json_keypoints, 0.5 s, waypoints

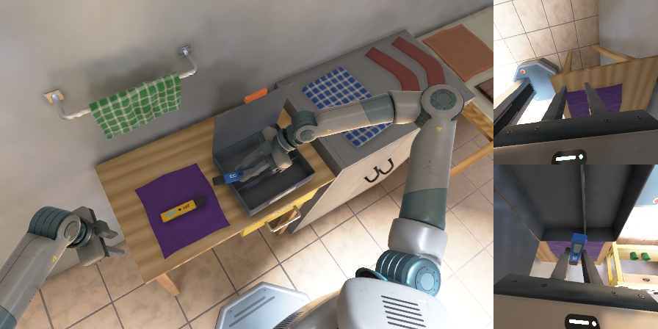R 552 -94 120, 13 65 -75, -98 20 0, 28. L 524 324 139, 0 -20 -98, 100 -5 1, 44. Base. Camera 200 199 1054, 35 -31 -89, -51 -85 9
{"right": {"points": [536.2, -172.0, 209.2, 575.4, -98.3, 119.7, 528.1, -88.8, 119.9]}, "left": {"points": [524.3, 348.2, 256.4, 556.3, 322.1, 139.2, 492.2, 325.1, 138.6]}, "base": [0.0, 0.0, 0.000]}

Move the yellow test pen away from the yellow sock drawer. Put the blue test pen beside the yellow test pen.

{"right": {"points": [561.4, -21.6, 174.2, 588.6, 57.3, 85.2, 544.4, 60.2, 85.2]}, "left": {"points": [523.8, 351.9, 259.3, 554.9, 329.6, 141.2, 490.8, 332.6, 141.2]}}
